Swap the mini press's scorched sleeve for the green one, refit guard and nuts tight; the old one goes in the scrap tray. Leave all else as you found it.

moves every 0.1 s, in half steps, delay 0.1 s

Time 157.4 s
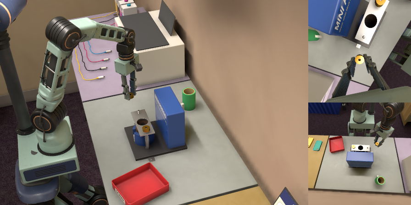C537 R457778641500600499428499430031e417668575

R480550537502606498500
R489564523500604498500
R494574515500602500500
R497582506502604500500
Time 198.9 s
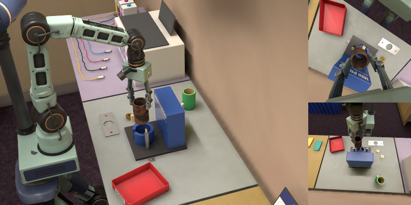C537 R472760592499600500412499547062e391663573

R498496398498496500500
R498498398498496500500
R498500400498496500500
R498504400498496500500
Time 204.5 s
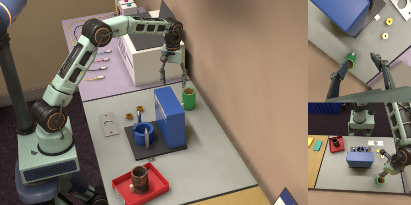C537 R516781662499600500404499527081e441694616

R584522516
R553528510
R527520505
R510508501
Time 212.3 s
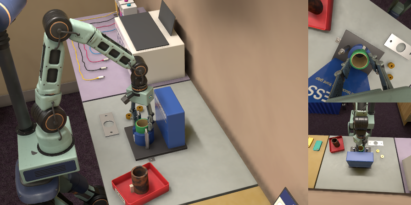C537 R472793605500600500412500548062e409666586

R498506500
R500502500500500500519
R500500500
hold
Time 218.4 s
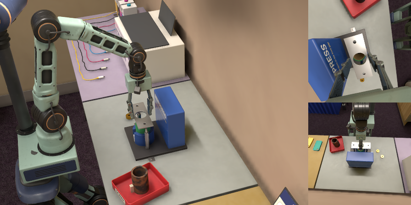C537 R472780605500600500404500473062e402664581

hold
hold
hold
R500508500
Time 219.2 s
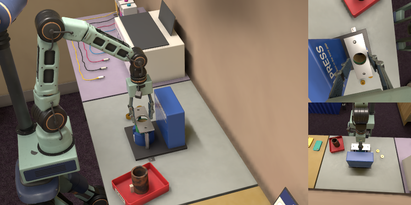C537 R472783605500600500404500473062e403664582

R500510500
R500520500
R500522500
R500518500
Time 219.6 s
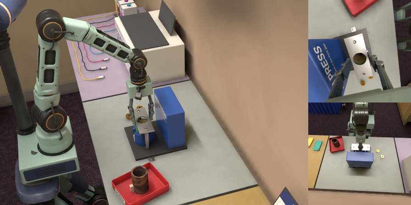C537 R472786605500600500404500473062e405665583

Re503502512
hold
hold
R500502498
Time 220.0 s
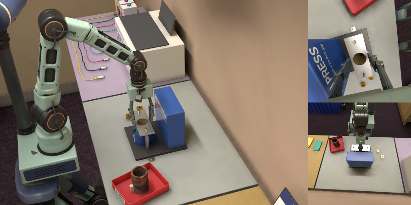C537 R472787605500600500404500473062e405665585

R500504498500500500519
hold
hold
hold
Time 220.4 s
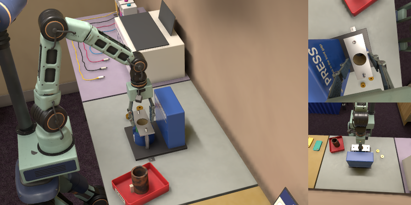C537 R472788605500600500404500473081e405665585

R500496500500500500466
R500478500
R498456504
R489444525
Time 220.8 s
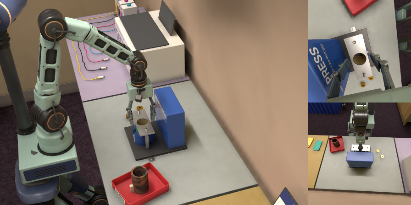C537 R472783605500600500404500473060e403664583

R478442553
R467460576
R462484589
R461498595
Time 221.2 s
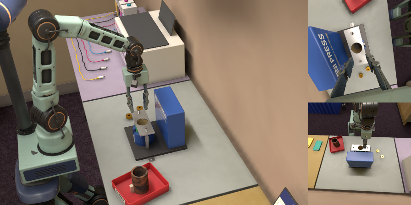C537 R465775620500600500404500473047e398664582

R459504597
R458518593
R464538585
R473564566
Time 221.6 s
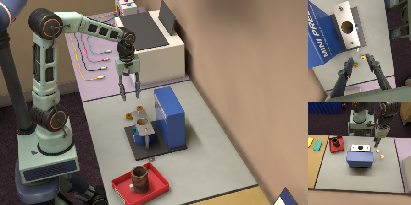C537 R457779640500600499404500473047e401665589

R481586544
R490596521
R495596507
R500576500
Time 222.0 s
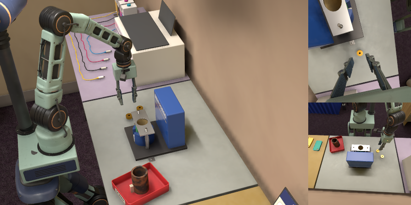C537 R454798647500600499404499473047e408670601

R502550498
R500524498
hold
hold
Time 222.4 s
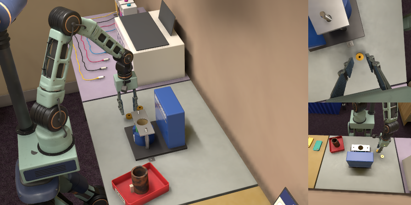C537 R454805647500600500404500473047e411672604

hold
R500516502
R498534502
R498538500e509514525
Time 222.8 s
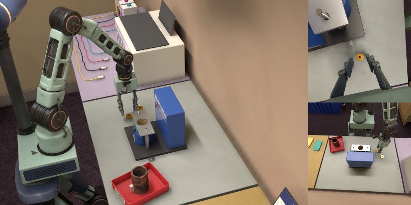C537 R454809647500600500404500473047e413673606

R500528500
R500514500
R500506500500500500460
R500500498500500500460
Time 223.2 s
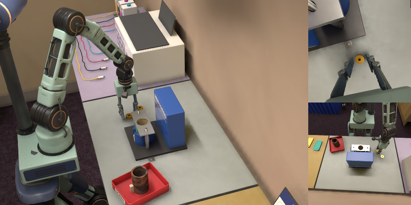C537 R454813647500600500404500473044e414675609

R500500500500500500460
R500500500500500500461
hold
hold
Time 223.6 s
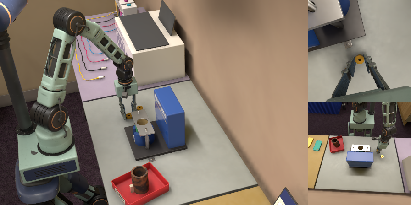C537 R454813647500600500404500473031e414675609

R500496500500498500500
R500478500500490500500
R500454500500480500500
R500424500500458500500
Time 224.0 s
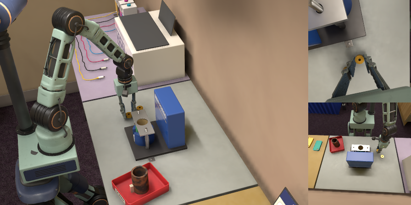C537 R454808647500600500406500466031e412673606

R502404500500438500500
R504396498500428500500
R507396489498420502500
R516408468498412502500
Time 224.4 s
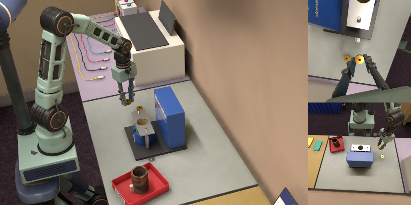C537 R454786646500600500436500423031e405667593

R528424446500404502500
R538454425500408502500
R546480412500416500500
R544500412500426500500
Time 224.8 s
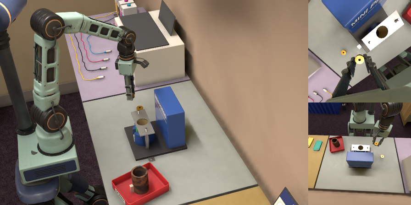C537 R462775631500600501499501400031e400664584

R537510423498434500500
R523520455498458498500
R508528485
R500520500
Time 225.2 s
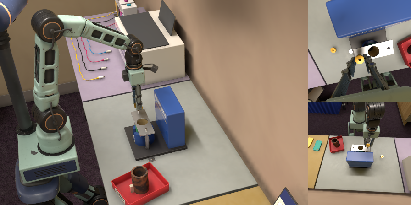C537 R468779620500600500530500405031e402664582

R500506502500498500500
hold
R500500500
hold
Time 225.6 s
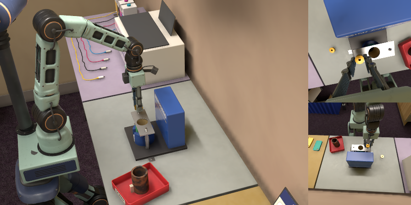C537 R468780620500600500531500405031e403664583

R500506502
R500510502
R500512502
R500510502
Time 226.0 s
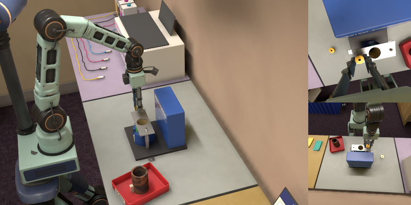C537 R468782620500600500531500405031e404665583

hold
hold
hold
R500504500
R500508500
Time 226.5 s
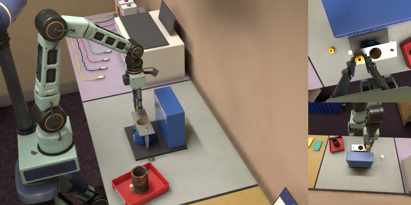C537 R468783620500600500531500405031e404665584

R500510500
R500510500
R500506500
R500504500500508500500
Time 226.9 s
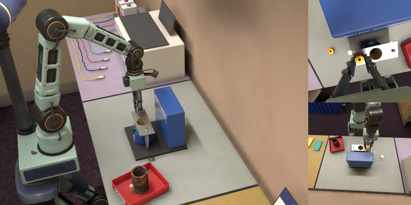C537 R468784620500600500531500405031e405665584

R500504500500548500500
R500504502500588500500
R500504500500606500500
R500504500500612498500
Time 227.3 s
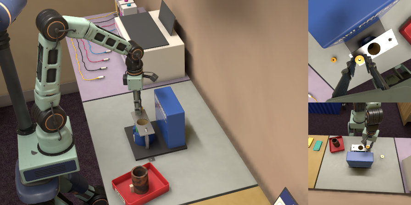C537 R468784620500600500477500403031e405665585

R500504500498612498500
R500504500498612500500
R500504500500612500500
R500504500498612500500e495502513
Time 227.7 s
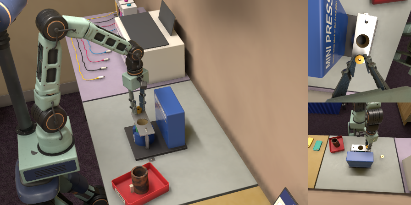C537 R468784620500600500413500451031e404665585

R500504500498612500500
R500504500498614498500
R500504500498612500500
R500504500498612500500
